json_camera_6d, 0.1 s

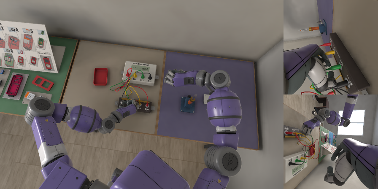R 135 -97 864, -38 -48 79, -91 36 -22, 10, tips 18 29 106, 17 65 108, 6 43 74, -10 40 66. L -68 32 1059, -2 -65 76, -100 1 -1, 7, tips 17 -31 106, 18 -63 107, 6 -43 68, -10 -41 62. Base. Camera 1068, 1 -33 -94
{"right": {"position": [0.135, -0.097, 0.864], "rotation": [0.180, 0.797, 0.576, -0.906, 0.362, -0.217], "gripper": 0.010, "thumb": [0.018, 0.029, 0.106], "index": [0.017, 0.065, 0.108], "middle": [0.006, 0.043, 0.074], "ring": [-0.010, 0.040, 0.066]}, "left": {"position": [-0.068, 0.032, 1.059], "rotation": [0.002, 0.758, 0.653, -1.000, 0.015, -0.015], "gripper": 0.007, "thumb": [0.017, -0.031, 0.106], "index": [0.018, -0.063, 0.107], "middle": [0.006, -0.043, 0.068], "ring": [-0.010, -0.041, 0.062]}, "base": [0.000, 0.000, 0.000]}

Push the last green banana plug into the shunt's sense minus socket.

{"right": {"position": [0.135, -0.097, 0.863], "rotation": [0.180, 0.797, 0.576, -0.907, 0.362, -0.217], "gripper": 0.010, "thumb": [0.018, 0.029, 0.106], "index": [0.017, 0.065, 0.108], "middle": [0.006, 0.043, 0.073], "ring": [-0.010, 0.041, 0.065]}, "left": {"position": [-0.068, 0.037, 1.052], "rotation": [0.001, 0.754, 0.657, -1.000, 0.014, -0.014], "gripper": 0.019, "thumb": [0.017, -0.023, 0.108], "index": [0.017, -0.071, 0.108], "middle": [0.006, -0.043, 0.074], "ring": [-0.010, -0.040, 0.066]}, "base": [0.000, 0.000, 0.000]}
